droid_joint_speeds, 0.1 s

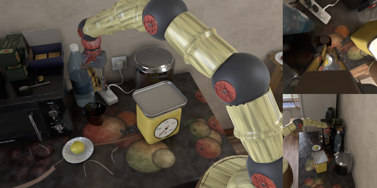R joints 14 40 23 58 0 60 58, 747 -184 240, -2 0 -100, -95 -30 2, 25. Torso joints 281. Camera 125 420 976, 40 -61 -68, -84 -54 -1

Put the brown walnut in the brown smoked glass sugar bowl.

[-0.08, 0.58, -0.13, -0.44, 0.03, 0.07, 0.23, 0.88, 0.000]
